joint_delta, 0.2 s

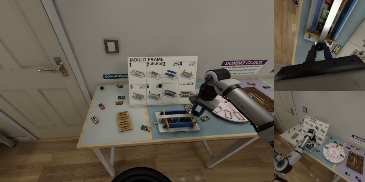R joints 88 94 -81 107 -84 97 -113, 637 -268 922, 0 0 -100, 73 69 0, 24. Torso joints 587. Base. Head 6 41. Camera 254 8 1386, 75 8 -66, 10 -99 0

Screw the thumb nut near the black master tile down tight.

R502511492503507485776494 B500500500
